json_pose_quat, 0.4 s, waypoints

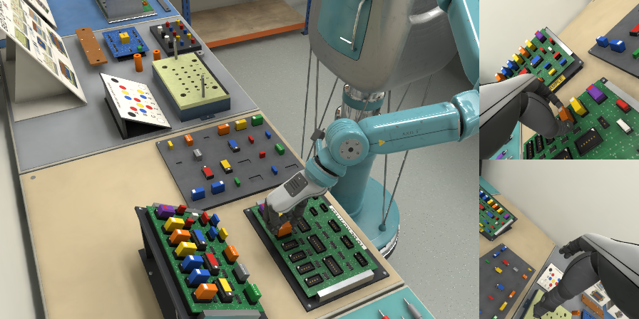R 467 69 393, 0 0 -100, 100 0 0, 96, tips 15 -12 123, 21 106 124, 4 106 125. L 518 420 44, -1 -1 -100, -100 0 1, 17, tips 15 -24 124, 15 -66 125, 7 -45 63. Base. Camera 868 944 780, -32 -67 -67, -91 42 1
{"right": {"position": [0.467, 0.069, 0.393], "rotation": [0.000, -0.707, -0.707, 0.000], "gripper": 0.096, "thumb": [0.015, -0.012, 0.123], "index": [0.021, 0.106, 0.124], "middle": [0.004, 0.106, 0.125]}, "left": {"position": [0.518, 0.420, 0.044], "rotation": [0.007, 0.707, -0.707, -0.003], "gripper": 0.017, "thumb": [0.015, -0.024, 0.124], "index": [0.015, -0.066, 0.125], "middle": [0.007, -0.045, 0.063]}, "base": [0.000, 0.000, 0.000]}

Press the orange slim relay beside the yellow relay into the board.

{"right": {"position": [0.467, 0.070, 0.393]}, "left": {"gripper": 0.021, "thumb": [0.015, -0.021, 0.124], "index": [0.015, -0.071, 0.125], "middle": [0.007, -0.044, 0.070]}}
